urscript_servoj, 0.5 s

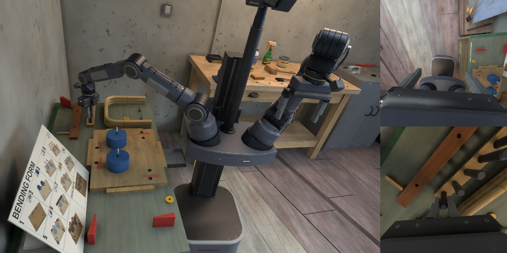R joints 111 49 -7 50 15 64 1, -167 -744 812, 1 1 -100, -86 51 0, 17. L joints -41 35 -3 42 -15 115 33, 445 20 1259, 0 0 -100, 0 -100 0, 110. Torso joints 497. Base. Camera 1076 -432 1601, -83 17 -54, 9 98 16
servoj([1.9387, 0.8518, -0.1212, 0.8763, 0.2672, 1.1167, 0.0143]) # right
rq_move(215) # right
servoj([-0.7117, 0.6138, -0.0526, 0.7284, -0.2675, 2.0072, 0.5773]) # left
rq_move(0) # left
set_torso([0.497])
set_base([0.000, 0.000, 0.0000])

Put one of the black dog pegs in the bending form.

servoj([1.9422, 0.7804, -0.1266, 0.9052, 0.2642, 1.1592, 0.0122]) # right
rq_move(255) # right
servoj([-0.7112, 0.6131, -0.0527, 0.7295, -0.2675, 2.0066, 0.5769]) # left
set_base([0.000, 0.000, 0.0001])
